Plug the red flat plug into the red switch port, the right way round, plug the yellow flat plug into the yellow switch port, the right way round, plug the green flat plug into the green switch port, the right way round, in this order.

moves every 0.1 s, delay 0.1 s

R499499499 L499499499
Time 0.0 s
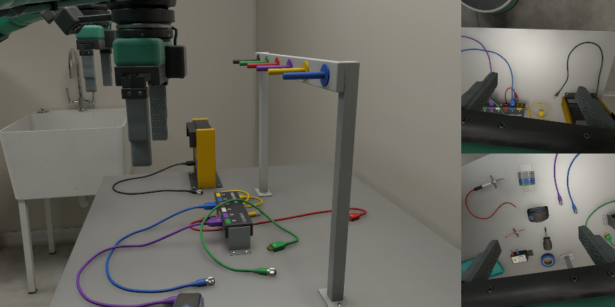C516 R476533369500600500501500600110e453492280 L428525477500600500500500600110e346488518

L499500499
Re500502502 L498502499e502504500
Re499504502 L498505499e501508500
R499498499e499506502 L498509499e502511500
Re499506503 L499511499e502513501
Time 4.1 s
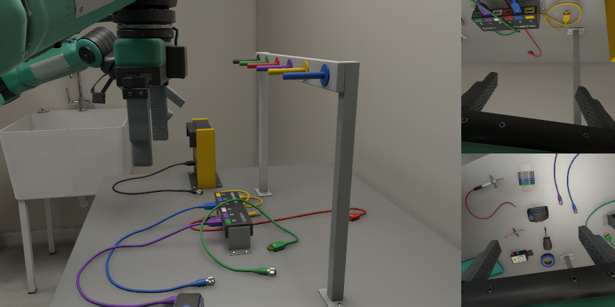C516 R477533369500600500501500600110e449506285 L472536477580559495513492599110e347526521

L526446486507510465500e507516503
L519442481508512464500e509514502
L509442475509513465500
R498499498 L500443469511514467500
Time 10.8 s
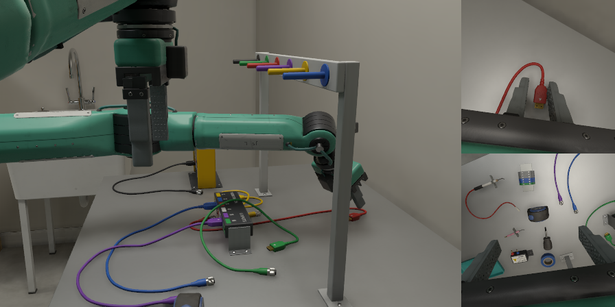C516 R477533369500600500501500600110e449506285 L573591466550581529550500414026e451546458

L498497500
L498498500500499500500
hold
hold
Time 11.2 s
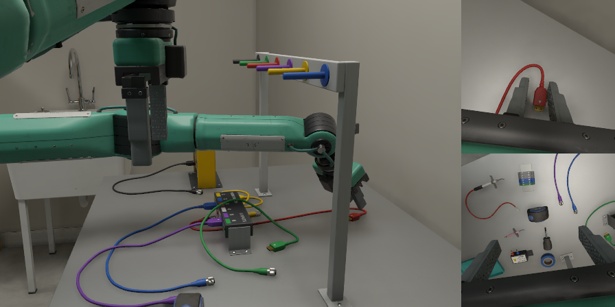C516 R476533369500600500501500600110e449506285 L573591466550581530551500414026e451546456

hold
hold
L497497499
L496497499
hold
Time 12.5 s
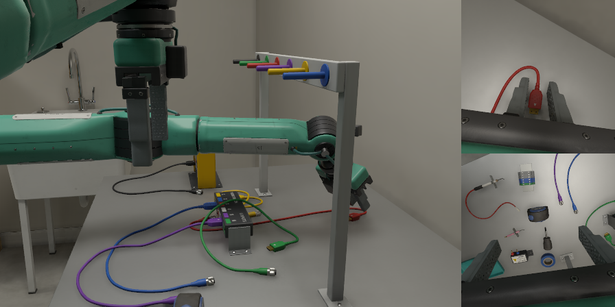C516 R477533369500600500501500600110e449506285 L575592466552580530551500414026e453547451

L497509500
L497507499
L497504498
L497500498500500500473
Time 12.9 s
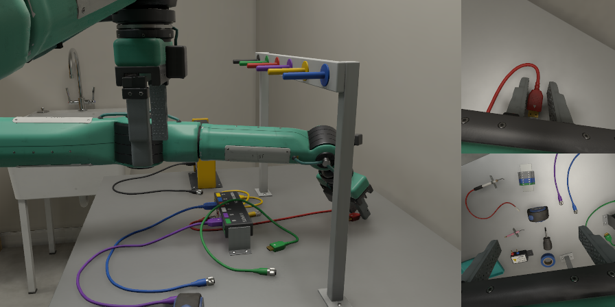C516 R476533369500600500501500600110e449506285 L576597466552580530551500414026e453549449

hold
L497499499
hold
hold
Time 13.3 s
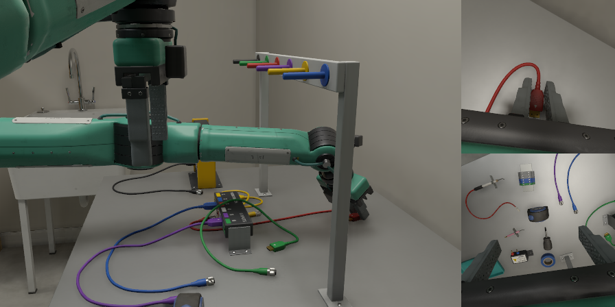C516 R476533369500600500501500600110e449506285 L576597465551580530551500414019e453549449

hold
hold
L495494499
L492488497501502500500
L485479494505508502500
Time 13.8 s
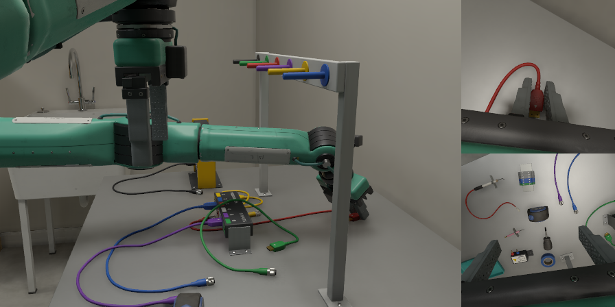C516 R477533369500600500501500600110e449506285 L575597465551580531551500414019e453549450

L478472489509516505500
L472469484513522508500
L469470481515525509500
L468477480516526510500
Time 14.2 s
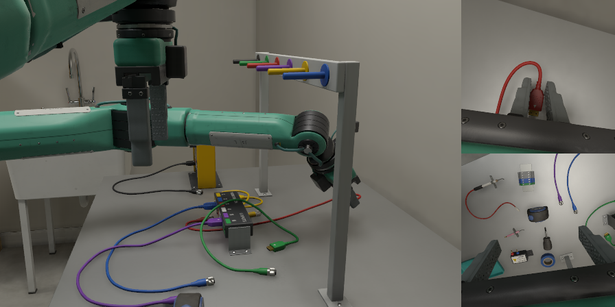C516 R476533369500600500501500600110e449506285 L567586461553579530531515406020e447543467

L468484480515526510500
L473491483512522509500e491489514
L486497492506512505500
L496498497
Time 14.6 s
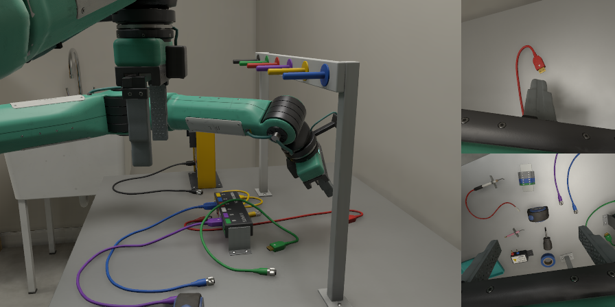C516 R476533369500600500501500600110e449506285 L554579453554579528492538408000e440537479

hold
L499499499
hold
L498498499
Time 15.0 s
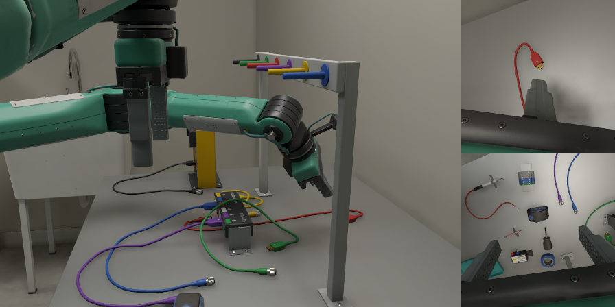C516 R477533369500600500501500600110e449506285 L553579452554580527489539409000e439537479

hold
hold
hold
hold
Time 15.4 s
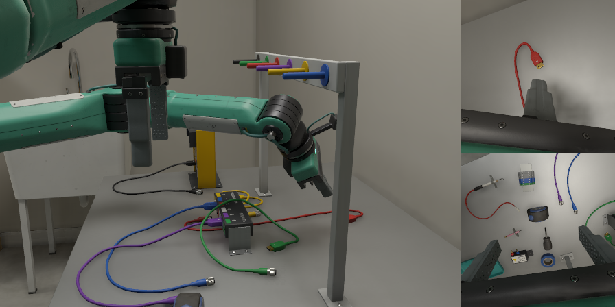C516 R476533369500600500501500600110e449506285 L553579452554580527489539409000e439537479

hold
L508503504495491498527
L518507509489482496500
L524511511485477495500
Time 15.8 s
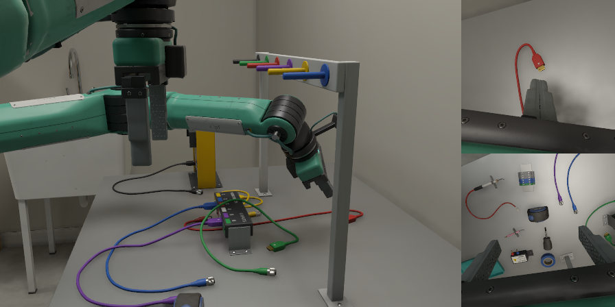C516 R476533369500600500501500600110e449506285 L556580454553580528498534406010e440537478

L525512512484474494500
L523516511485475495500
L520517510488478495500
L516515508491482496500
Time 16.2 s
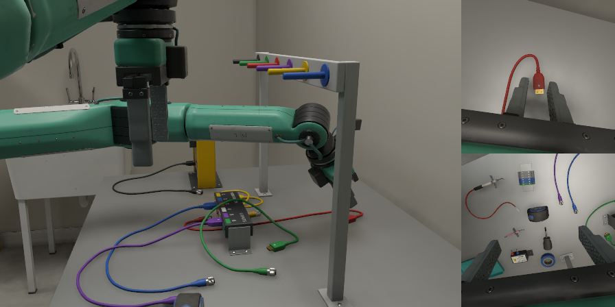C516 R477533369500600500501500600110e449506285 L567587460547584527535510407027e448542465

L511511506493486497500
L505505502496492498500
hold
hold
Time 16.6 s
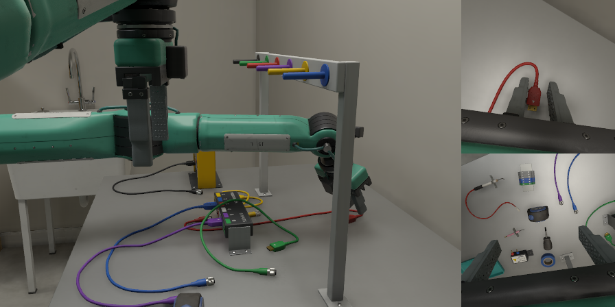C516 R477533369500600500501500600110e449506285 L572592462545585527551500414027e453545451

hold
L497504500
L496509500
L496511500
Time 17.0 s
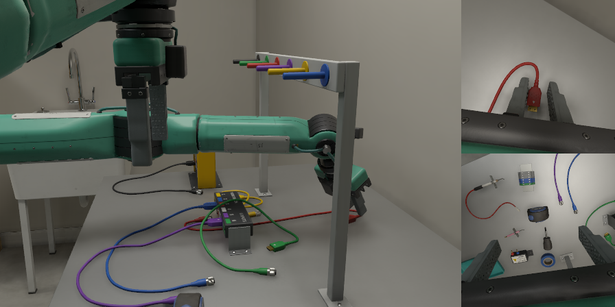C516 R476533369500600500501500600110e449506285 L572594462545585527551500414027e453546451

L497508499
L498505498
L498502498500501500473
hold
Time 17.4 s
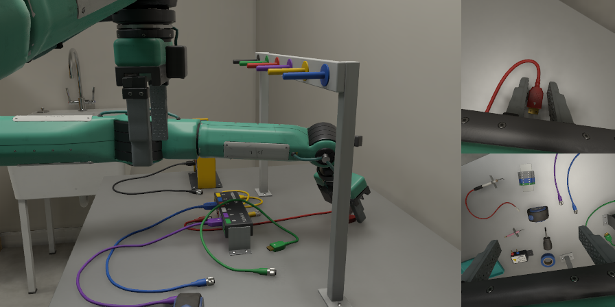C516 R477533369500600500501500600110e449506285 L572597462546585527551500414026e453548451

hold
hold
hold
hold
hold
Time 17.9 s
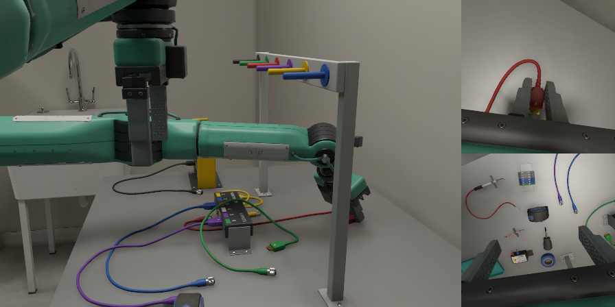C516 R476533369500600500501500600110e449506285 L572598462546585527550500414019e453548451

hold
L497499499
hold
hold
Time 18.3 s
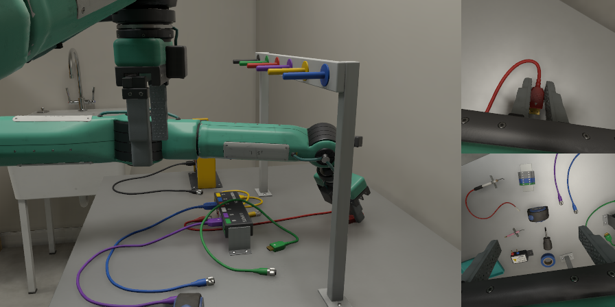C516 R476533369500600500501500600110e449506285 L572598462546585527550500414019e453548451

hold
L495495499
L493490498501501500500
L488483494503506501500
L481477490506513503500
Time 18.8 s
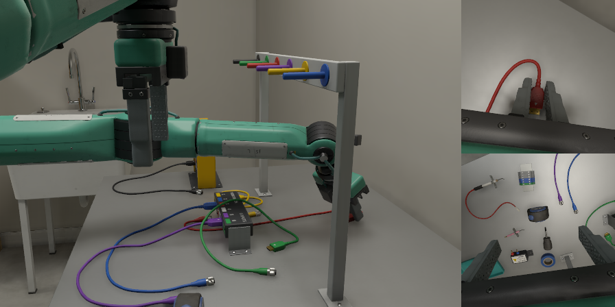C516 R477533369500600500501500600110e449506285 L571596462546585527550501413019e452547454

L475472487510520505500
L470470483512525506500
L468476481513527507500
L468483481513528507500
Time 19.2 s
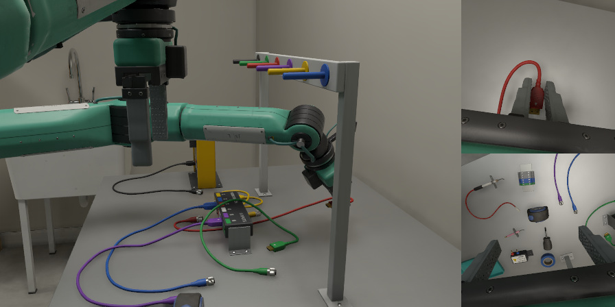C516 R476533369500600500501500600110e449506285 L561585457549583526523516404019e445542471

L469490482513528508500
L469494483513528509500
L468496484513528509500
L467496486512529509500
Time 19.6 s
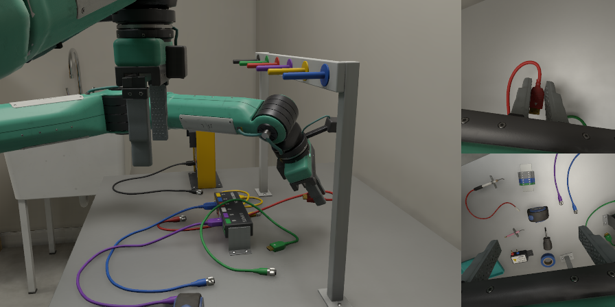C516 R477533369500600500501500600110e449506285 L547581449550584523480537409019e437538482

L468496487512529510500
L469496488511528510500
L470496489510529510500e489491511
L470496491510529511500
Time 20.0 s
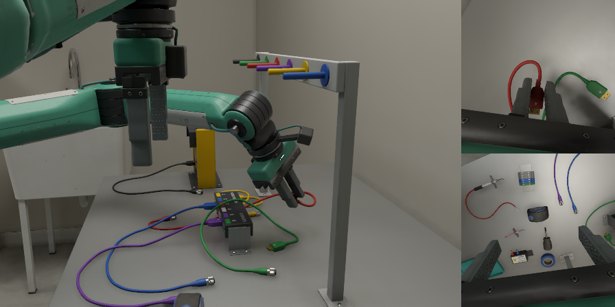C516 R476533369500600500501500600110e449506285 L533580444548586518440547435019e431535489

L470495493509529511500
L471496495508529512500
L472495497508529512500
L472494499507530512500
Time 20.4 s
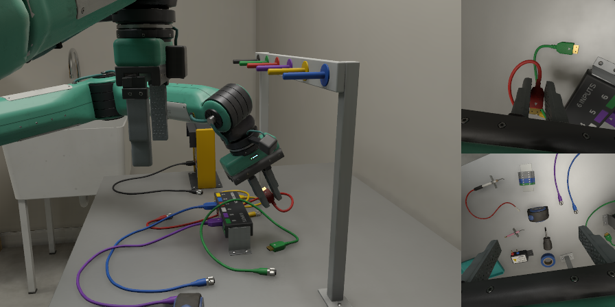C516 R476533369500600500501500600110e449506285 L520579441540591511412542476019e426532495

L473494501506530512500
L474495503505529511500
L475496504505529511500
L475497505504530512500
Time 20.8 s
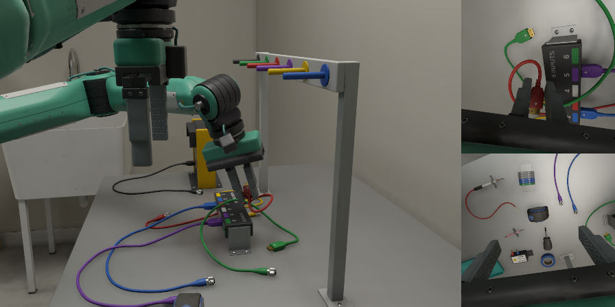C516 R476533369500600500501500600110e449506285 L508577442529596505406527522019e421531499

L474499507503530512500
L474501508502530512500e492499506
L475501508501530512500
L476501508500530513500
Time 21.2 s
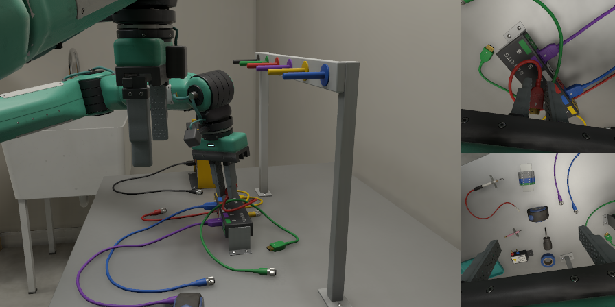C516 R477533369500600500501500600110e449506285 L497577445513599501424510564019e417531502

L476502508498529513500
L478502508497528513500
L481501507497525513500
L484501506497522512500
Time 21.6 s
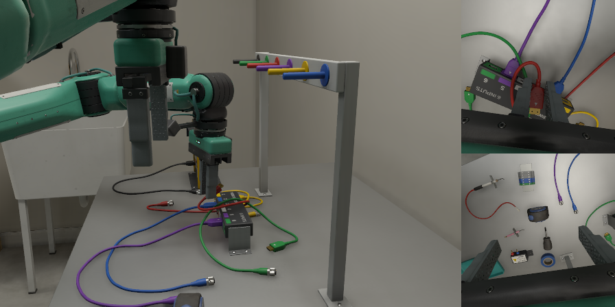C516 R477533369500600500501500600110e449506285 L487578450494600497459500591019e414532504

L487500504497517509500
L490500502497513507500
L494499501498507504500
L498499500
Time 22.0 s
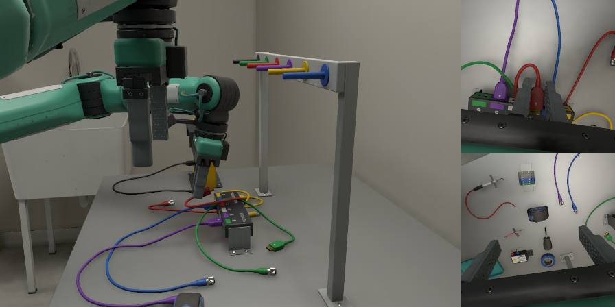C516 R477533369500600500501500600110e449506285 L482579452479598496485500599019e415533504

hold
hold
hold
hold
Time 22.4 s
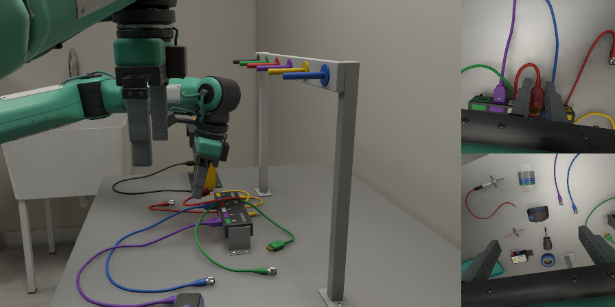C516 R476533369500600500501500600110e449506284 L482579452478597496487501599019e415533504

L500499499
hold
hold
hold
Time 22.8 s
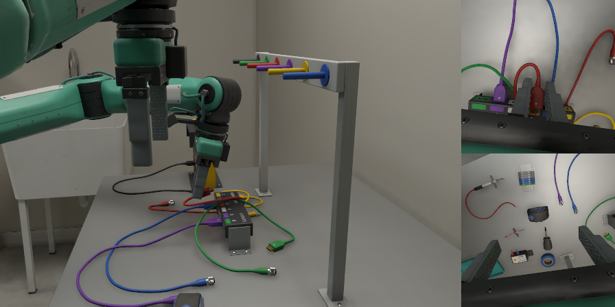C516 R477533369500600500501500600110e449506284 L482579452478597496487501599019e415533504

hold
hold
hold
L498502499499501505500
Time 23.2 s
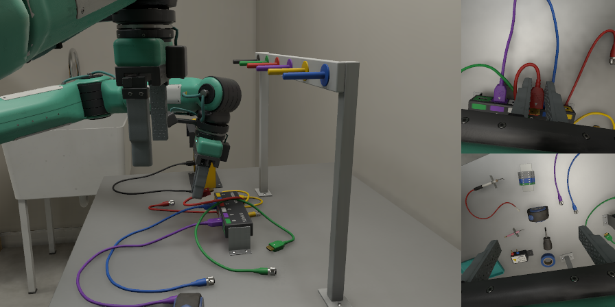C516 R477533369500600500501500600110e449506284 L482579452478597496487501599019e415533504

L497506498497502510500e511502492
L497510498497501512500e515503489
L497512498498500512500e515507489
L498512498498500512500e515506488
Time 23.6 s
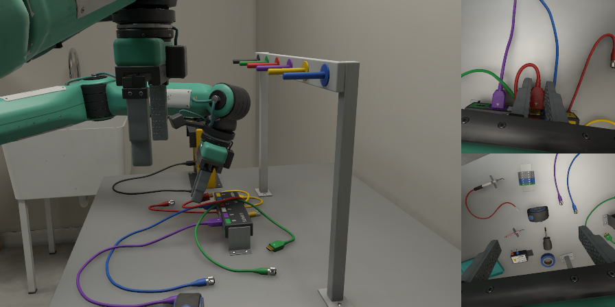C516 R477533369500600500501500600110e449506285 L481582452466594493488503599019e419534501

L499511499498500511500e516503487
L502507499499500508500e513498488
L503504499499500505500e512496489
L503502500
